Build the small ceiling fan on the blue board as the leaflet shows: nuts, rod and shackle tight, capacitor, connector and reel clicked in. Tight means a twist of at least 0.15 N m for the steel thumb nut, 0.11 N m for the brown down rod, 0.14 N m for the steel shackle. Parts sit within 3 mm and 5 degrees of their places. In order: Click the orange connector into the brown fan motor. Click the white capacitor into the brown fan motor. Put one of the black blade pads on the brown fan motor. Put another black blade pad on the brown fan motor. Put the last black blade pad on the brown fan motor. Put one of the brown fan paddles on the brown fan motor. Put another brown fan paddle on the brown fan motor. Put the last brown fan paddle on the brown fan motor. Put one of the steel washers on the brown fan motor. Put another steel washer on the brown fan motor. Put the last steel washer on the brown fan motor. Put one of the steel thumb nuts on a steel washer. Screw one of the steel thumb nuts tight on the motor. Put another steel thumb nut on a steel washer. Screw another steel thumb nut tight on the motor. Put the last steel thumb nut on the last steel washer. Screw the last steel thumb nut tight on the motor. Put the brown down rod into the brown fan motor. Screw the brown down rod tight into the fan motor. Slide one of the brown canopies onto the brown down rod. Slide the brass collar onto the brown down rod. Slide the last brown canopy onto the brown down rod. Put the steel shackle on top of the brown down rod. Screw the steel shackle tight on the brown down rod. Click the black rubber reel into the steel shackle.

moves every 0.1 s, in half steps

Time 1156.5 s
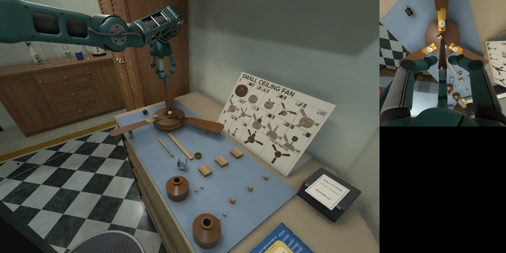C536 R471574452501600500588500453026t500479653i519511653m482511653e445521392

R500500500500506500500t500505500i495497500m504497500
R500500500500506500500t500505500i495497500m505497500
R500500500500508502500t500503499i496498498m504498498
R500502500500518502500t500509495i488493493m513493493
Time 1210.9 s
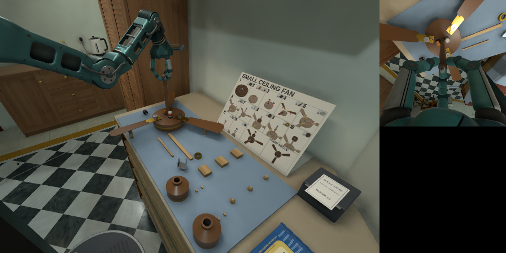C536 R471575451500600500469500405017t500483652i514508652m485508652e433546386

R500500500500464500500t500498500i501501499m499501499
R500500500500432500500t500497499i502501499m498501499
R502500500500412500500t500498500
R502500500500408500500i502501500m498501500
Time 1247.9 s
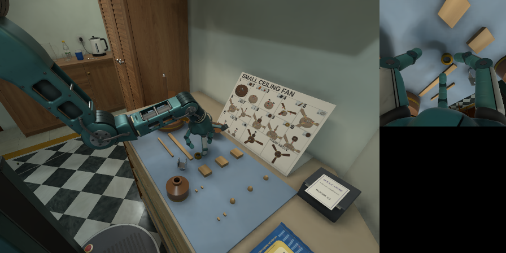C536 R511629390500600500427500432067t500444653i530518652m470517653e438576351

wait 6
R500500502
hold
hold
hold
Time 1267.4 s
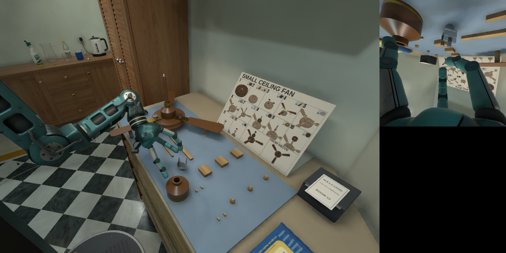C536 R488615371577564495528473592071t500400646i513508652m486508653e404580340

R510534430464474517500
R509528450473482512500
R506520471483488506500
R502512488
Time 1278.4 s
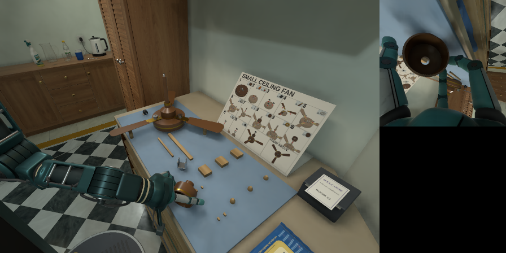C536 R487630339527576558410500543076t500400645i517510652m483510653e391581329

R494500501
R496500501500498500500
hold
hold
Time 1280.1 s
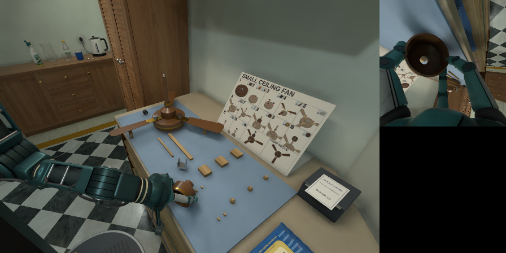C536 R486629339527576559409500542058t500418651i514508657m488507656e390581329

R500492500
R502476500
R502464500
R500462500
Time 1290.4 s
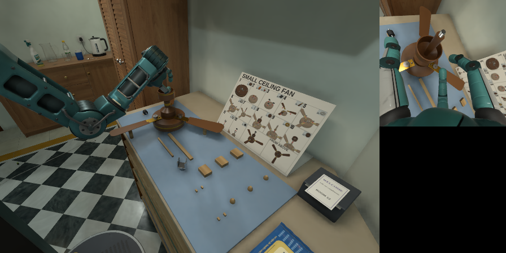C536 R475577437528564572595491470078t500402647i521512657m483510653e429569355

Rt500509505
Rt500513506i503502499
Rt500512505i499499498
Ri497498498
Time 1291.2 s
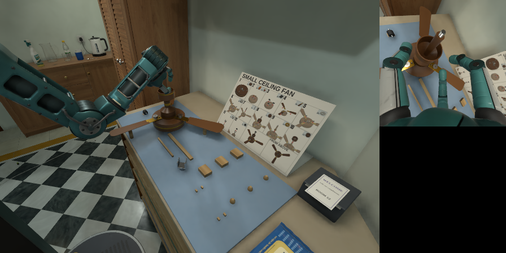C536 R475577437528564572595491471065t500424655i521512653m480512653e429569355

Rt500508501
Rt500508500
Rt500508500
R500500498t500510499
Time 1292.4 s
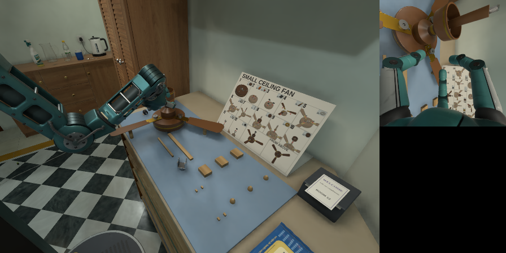C536 R476593422530555578580441510047t500452653i521512652m480512653e421575346

R490546455486448441500
R494538469486446441500
R497532478486442441500
R499528482484440444500
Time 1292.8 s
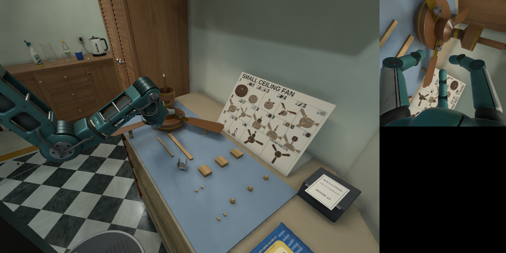C536 R474601414521552583538417542047t500452653i521512652m480512653e415578341

R502526484480438446500
R503526479476436447500
R506524473473436449500
R509524466467436450500
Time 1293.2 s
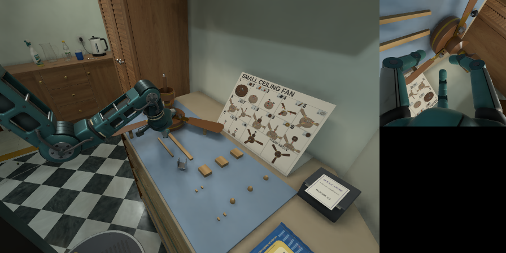C536 R475607409503561580481422560047t500452653i521512652m480512653e415578341

R514522458463436455500
R517522447460438457500
R523520436456440462500
R524520428451442467500
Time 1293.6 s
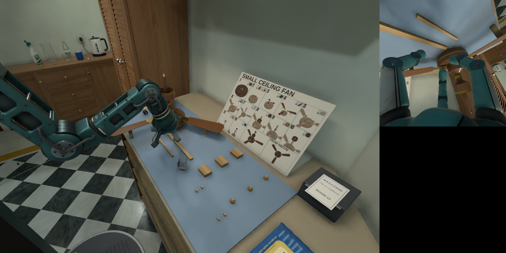C536 R478613397493582557433454558047t500452653i521512652m480512653e417577342

R530522423447442469500
R531526421446444473500
R530530429449452479500
R528530440453458482500
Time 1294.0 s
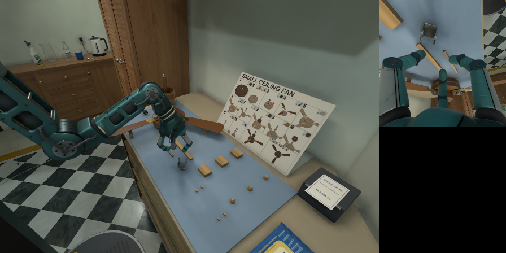C536 R484617382494597524409485539047t500452653i521512652m480512653e417577342

R520526459466470487500
R513518476479482491500
R505510489489492495500
R501504496
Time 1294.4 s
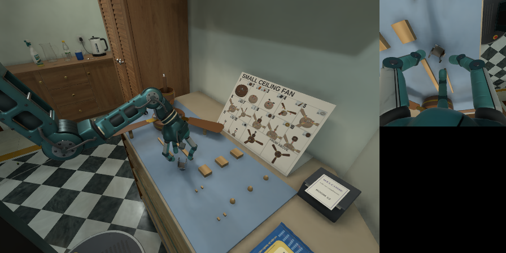C536 R488622373500600500402500521047t500452653i521512652m480512653e416577342

hold
hold
hold
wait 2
R500512500
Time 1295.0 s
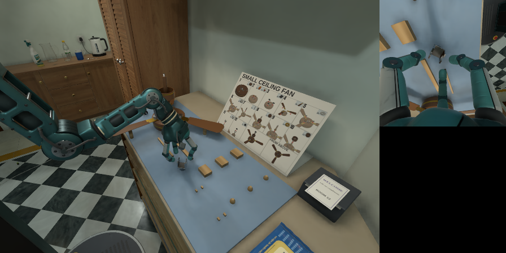C536 R489623373500600500402500522047t500452653i521512652m480512653e416577342

R500528498500498500500
R498540498
R498542500
R500532500
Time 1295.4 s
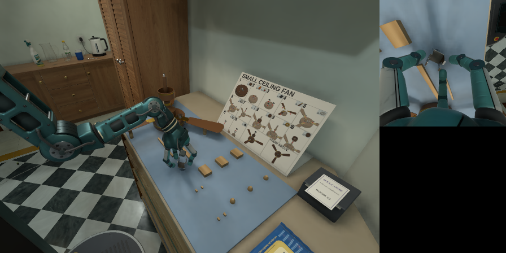C536 R488631373500600500402500521047t500452653i521512652m480512653e415578342

R500518500
R500508500
R500502500
hold
hold
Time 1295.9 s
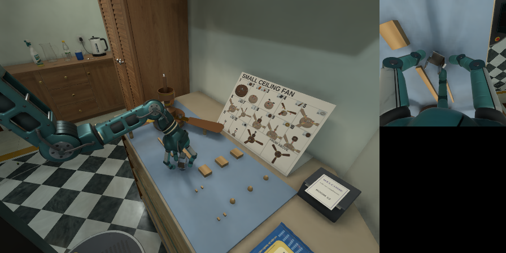C536 R488632373500600500402500521047t500452653i521512652m480512653e415578342

Rt500515500i494496501m507496501
hold
Ri493496501
Rt500510499i493496501m508495499
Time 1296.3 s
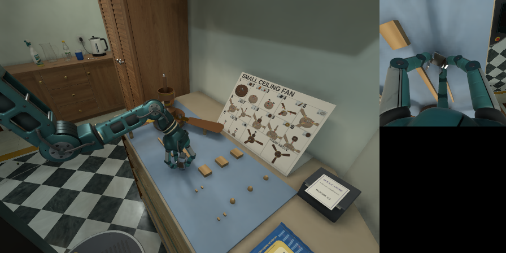C536 R488632373500600500402500521033t500462653i516509655m484509655e415578342

Rt500514498
Rt500517496i493496500m509495498
Rt500520494i490494498m510494497
Rt500522492
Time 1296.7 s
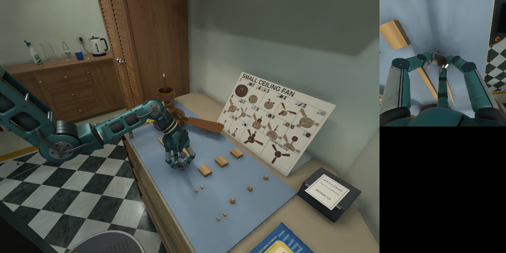C536 R488632373500600500402500521031t500464654i515509657m485509656e415578342

Rt500523491
hold
hold
R500498500
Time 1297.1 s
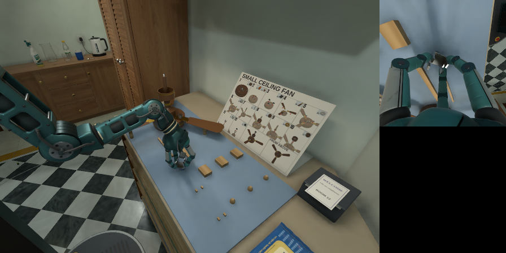C536 R488632373500600500402500521031t500464653i515509658m485509657e415578342

R500488500
R502472500
R502458500
R500458500
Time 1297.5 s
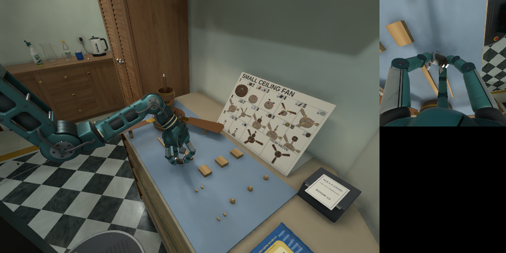C536 R488626373500600500402500521031t500464653i515509658m485509657e415578342

R500466500
R500482500
hold
hold
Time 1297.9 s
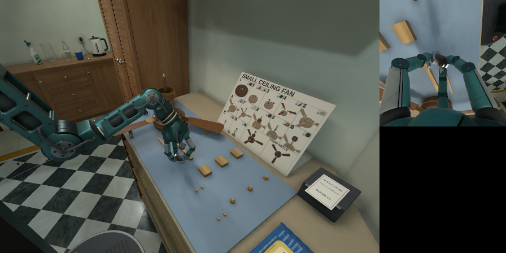C536 R488622373500600500402500521031t500464653i515509658m485509657e416577342

hold
hold
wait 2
R499494506506508501500
R498488516514518502500
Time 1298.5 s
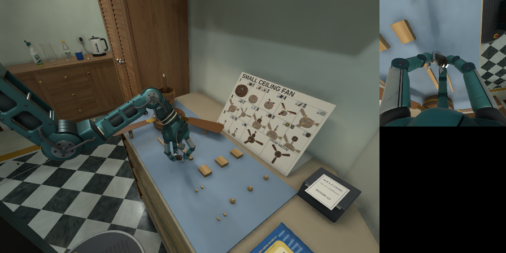C536 R488622374499600503403499525031t500464653i515509658m485509657e416577342

R496478531529530504500
R490470546539542507500
R487462564546552508500
R483458579550558509500
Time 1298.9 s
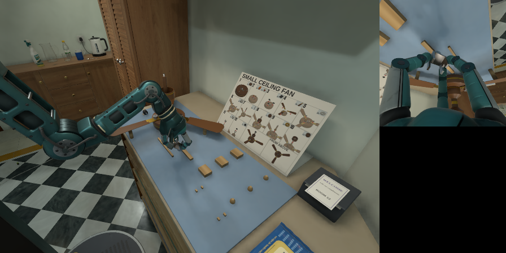C536 R487616383500596528413486548031t500464653i515509658m485509657e417577343

R482456585550560511500
R480454586548560511500
R484452585546560514500
R489454582545562516500
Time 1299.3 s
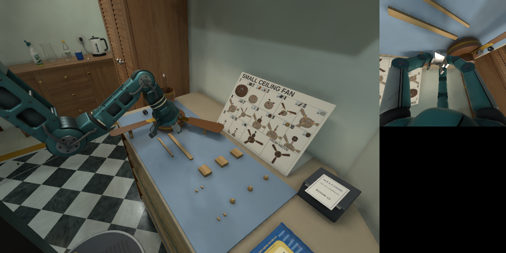C536 R483605405515579560448455572031t500464653i515509658m485509657e416577345

R497454577543564518500
R504454572541564520500
R511454565540566523500
R518456556538568525500
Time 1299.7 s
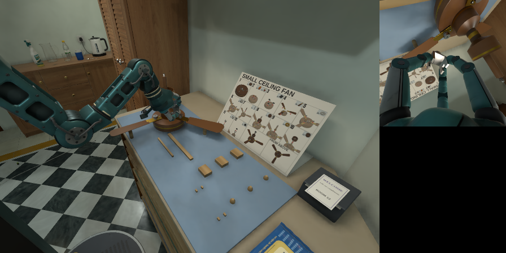C536 R485595420536563569492429570031t500464653i515509658m485509657e418575351

R523458549534570525500
R528458542532572528500
R529460536529572530500
R529460534527570533500
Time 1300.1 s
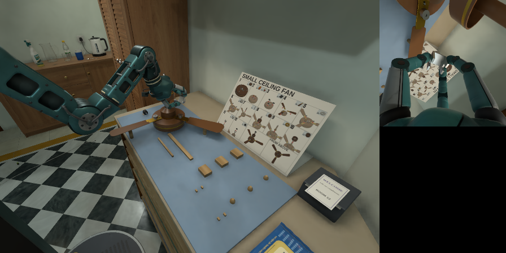C536 R491586429558558557539419543031t500464653i515509658m485509657e424570360

R529460530525572533500
R524462527523572535500
R518462528519572538500
R510458527517570538500
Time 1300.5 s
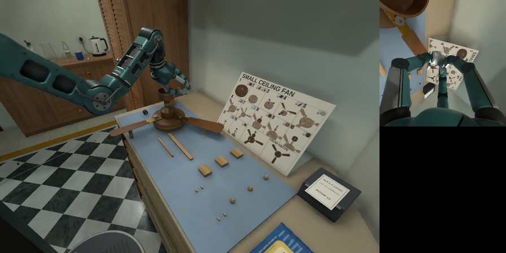C536 R496578434566568533572430500031t500464653i515509658m485509657e431560371

R500454528516568540500
R488452530512566545500
R476448532509566547500
R464448531507564548500
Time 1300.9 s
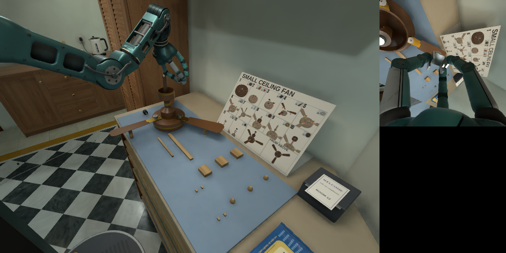C536 R493570440554583512580453462031t500464653i515509658m485509657e439545382

R450448531505562548500
R440452531501560548500
R435464529498554545500
R441476527495550539500
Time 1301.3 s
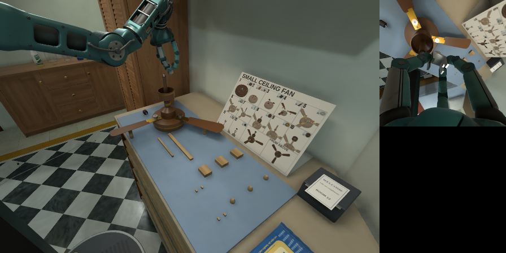C536 R480560446524597495567480429031t500464653i515509658m485509657e442530390

R456488516496538527500
R471496510498524516500
R484502504499510508500
hold
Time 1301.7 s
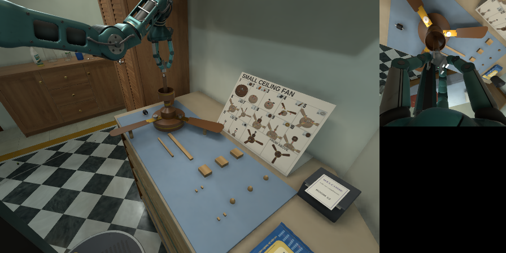C536 R473559449508599489554487417031t500464653i515509658m485509657e442527392

hold
hold
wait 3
R500504500
R500508500500500498500
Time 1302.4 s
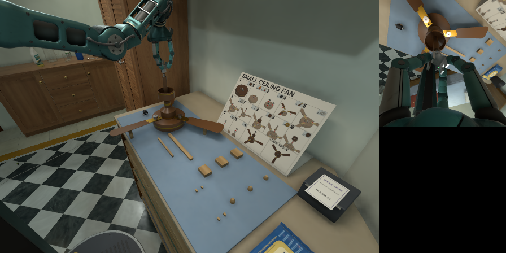C536 R473560449508599489554486417031t500464653i515509658m485509657e442527392

R500512500
R500512500
R500508498
R500504498500502500500
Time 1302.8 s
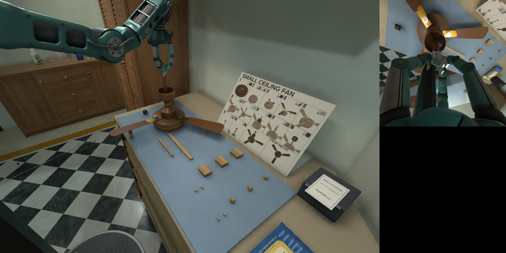C536 R473562449509599489554486417031t500464653i515509658m485509657e441528392

R500502500
hold
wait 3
R500500500
R500504498
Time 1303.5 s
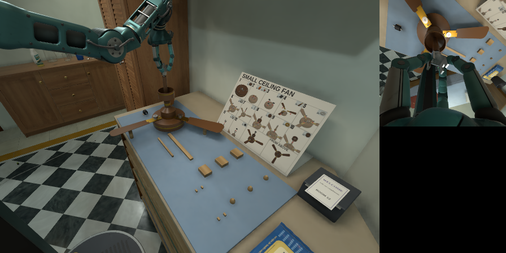C536 R473562449509599489554486417031t500464653i515509658m485509657e441528392

R500506498
R500506500
hold
R500502498500502500500
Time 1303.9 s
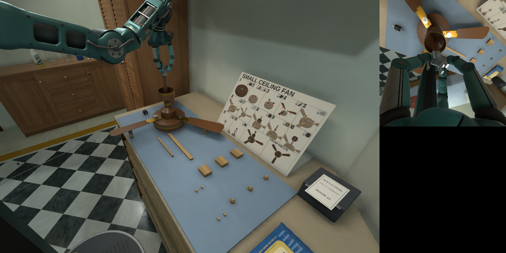C536 R473563449509599489554486417031t500464653i515509658m485509657e441529392

R500502498500516500500
R498502498500530500500
R498502498500538500500
R496502499498540500500
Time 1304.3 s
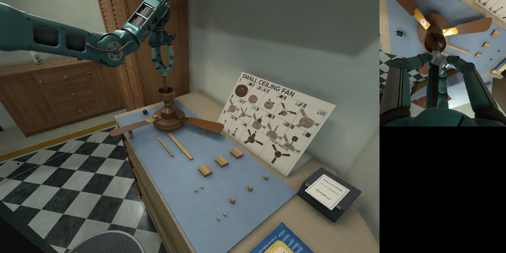C536 R473563449507599488541486410031t500464653i515509658m485509657e440531391

R496502499498540500500
R498502498500538500500
R498502498500522500500
R500502500500508500500
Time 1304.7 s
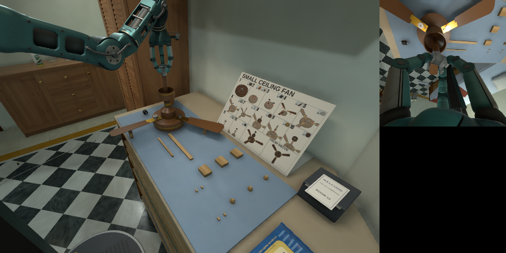C536 R472563448503599486514486402031t500464653i515509658m485509657e438533391

R500502500
hold
Rt500489500i509505501m492505501
Rt500482500i507504500m493504500
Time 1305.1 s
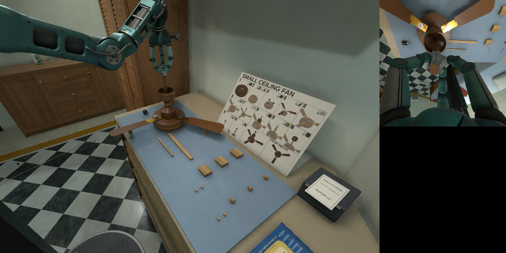C536 R472563448503599486514486402032t500463653i516509658m484509657e438533391

Rt500480500m493504499
Rt500483499i507504499m493504499
Rt500496499i507504499m494504499
Rt500503500i506504499m494504499
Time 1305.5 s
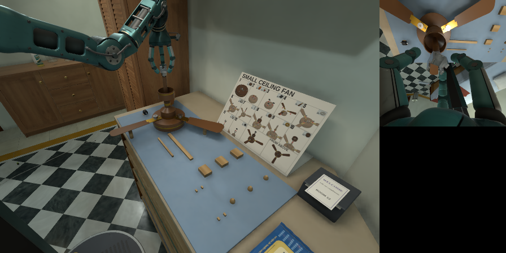C536 R472564448503599486514486402061t500443653i526515657m474515656e438534391

Rt500506500i506504498m494504498
Ri506504498m495503498
Ri505503498m498501498
Ri501501498
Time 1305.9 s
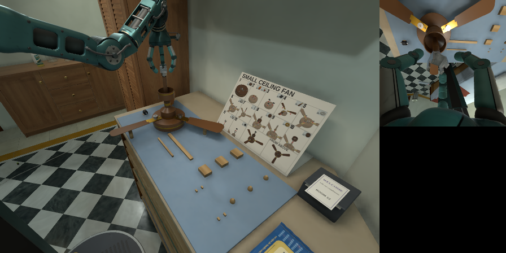C536 R472564448503599486514486402066t500447653i532518655m470517653e438534391

Ri499499498m500500499
Ri498499498
hold
Rt500503500i498499499m501499500
R499496506t500508500
R498492514500496500500t500512500
R498492514502478502500t500512500
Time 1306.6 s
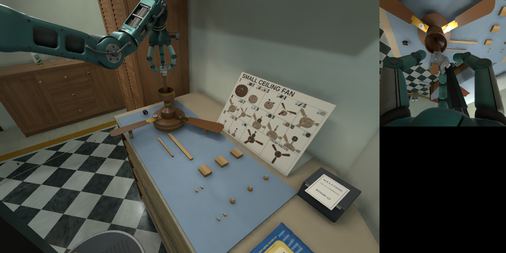C536 R472563450503599486515486402058t500455653i529517652m471517653e438532392

R499494510507458503500t500512500
R501496504509440507500t500505499i492495498m508495497
R502498500509430509500t500502500i500500501m500500499
R502500498509426509500t500502500i502501500m499501500
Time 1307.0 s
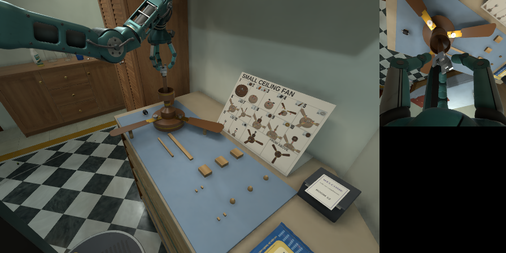C536 R471562451503600493553492416046t500465652i525514652m475515651e442528392

R502500500509428507500i504502501m496502501
R500500500507440507500
R499498496507454505500
R502498484503474504500
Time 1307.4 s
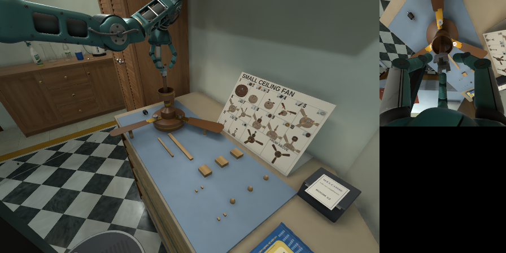C536 R471562451501600500585499447050t500467652i529517653m471517652e446520392

R506500473
R509500480
R511500492500504500500
R506500501500522500500
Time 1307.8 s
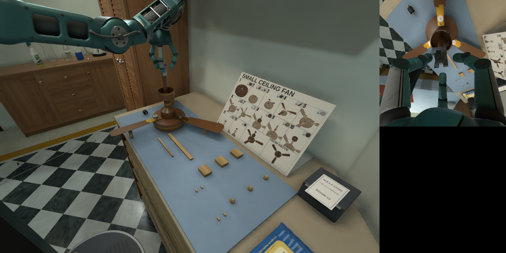C536 R473562447500600500586500449050t500467652i529517653m471517652e447521390

R499502506500540500500
R497502507500548500500
R499500506500550500500
R501500504500552500500
